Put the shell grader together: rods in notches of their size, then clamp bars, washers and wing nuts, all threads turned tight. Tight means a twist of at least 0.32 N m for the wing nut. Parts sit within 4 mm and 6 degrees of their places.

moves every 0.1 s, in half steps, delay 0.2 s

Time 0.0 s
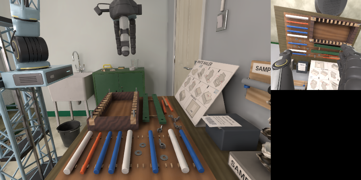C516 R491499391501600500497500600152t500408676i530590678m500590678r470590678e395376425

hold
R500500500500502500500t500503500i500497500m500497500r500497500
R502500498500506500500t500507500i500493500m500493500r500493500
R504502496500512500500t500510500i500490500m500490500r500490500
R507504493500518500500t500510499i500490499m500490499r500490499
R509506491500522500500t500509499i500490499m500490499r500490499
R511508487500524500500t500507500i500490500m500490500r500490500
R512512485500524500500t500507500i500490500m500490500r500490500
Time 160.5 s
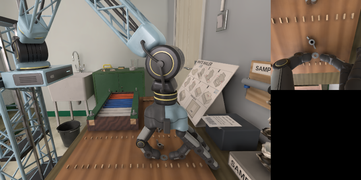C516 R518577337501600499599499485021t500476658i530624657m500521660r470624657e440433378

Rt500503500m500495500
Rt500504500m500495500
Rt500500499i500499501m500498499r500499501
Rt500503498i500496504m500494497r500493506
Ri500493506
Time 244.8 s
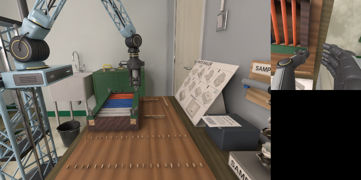C516 R500555482501600500498500600037t500468676i530529678m500529678r470529678e437395447

R519500456
R499500452t500498500
R481500454t500498501
R466500467t500497501
R456500483t500497501
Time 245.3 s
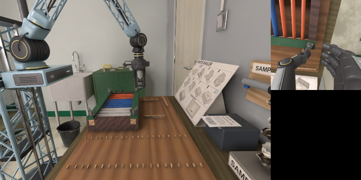C516 R506555473501600500498500600034t500471675i530529678m500529678r470529678e439397442

R452500503
R456500519
R470500535t500499500
R485500546
R503498548t500501500
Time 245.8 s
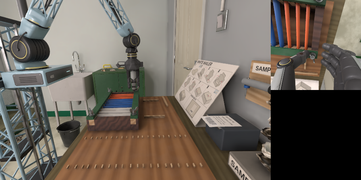C516 R495555472501600500497500600038t500467676i530529678m500529678r470529678e434393441

R519498542t500502500
R535500530
R546502515t500504499
R548500495
R544500477
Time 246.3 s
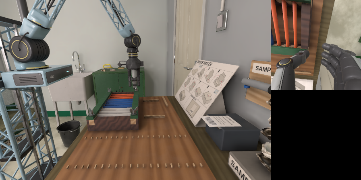C516 R499555482501600500498500600039t500467676i530529678m500529678r470529678e436394447

R528500461
R515500452
R493500452
R475500458t500498501
R461500472
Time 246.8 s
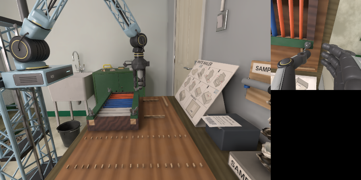C516 R507555475501600500498500600034t500471675i530529678m500529678r470529678e439398443

R453500489t500497501
R453500509
R458500525
R474500539
R491500547
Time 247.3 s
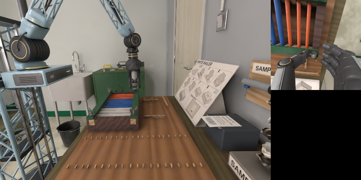C516 R497555471501600500498500600038t500468676i530529678m500529678r470529678e434394441

R509500547
R525500542t500502499
R541498526t500503499
R547500509
R547500487t500503499
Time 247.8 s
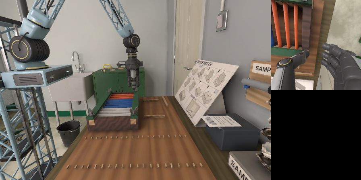C516 R497555481501600500498500600039t500467676i530529678m500529678r470529678e435394447

R539500472
R524500457
R507500453
R487500453t500498501
R472500461t500497501
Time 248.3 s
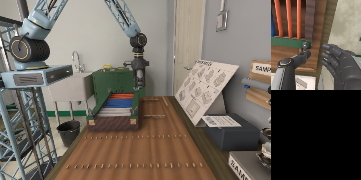C516 R506555476501600500498500600034t500471675i530529678m500529678r470529678e439398444

R457500476
R451500495t500497501
R453500515
R464500524
R488502503
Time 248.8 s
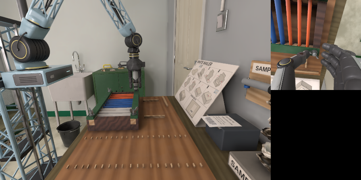C516 R498555470501600500498500600037t500468676i530529678m500529678r470529678e435394440

R510502477
R513502472t500501500
hold
Rt500501499
hold
